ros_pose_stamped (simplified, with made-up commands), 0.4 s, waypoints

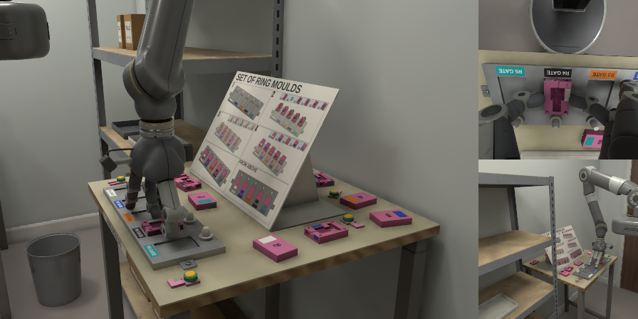R 322 -75 19, 0 2 -100, 1 100 2, 39, tips 0 -34 158, 30 115 165, 0 28 159, -30 114 166. Base. Camera 95 -827 376, 45 85 -28, 89 -46 0
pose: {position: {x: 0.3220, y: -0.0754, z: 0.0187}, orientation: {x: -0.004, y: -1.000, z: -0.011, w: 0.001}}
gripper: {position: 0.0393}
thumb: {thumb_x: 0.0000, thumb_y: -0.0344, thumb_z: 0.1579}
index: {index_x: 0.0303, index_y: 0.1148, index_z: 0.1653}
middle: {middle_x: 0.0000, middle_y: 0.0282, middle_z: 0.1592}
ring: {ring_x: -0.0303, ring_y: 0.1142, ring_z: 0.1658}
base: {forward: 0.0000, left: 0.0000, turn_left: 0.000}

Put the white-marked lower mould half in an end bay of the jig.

pose: {position: {x: 0.3216, y: -0.0756, z: 0.0312}, orientation: {x: -0.005, y: -1.000, z: -0.010, w: 0.001}}
gripper: {position: 0.0306}
thumb: {thumb_x: 0.0000, thumb_y: -0.0306, thumb_z: 0.1571}
index: {index_x: 0.0303, index_y: 0.1133, index_z: 0.1657}
middle: {middle_x: 0.0000, middle_y: 0.0233, middle_z: 0.1588}
ring: {ring_x: -0.0303, ring_y: 0.1130, ring_z: 0.1664}
base: {forward: -0.0002, left: 0.0000, turn_left: 0.000}
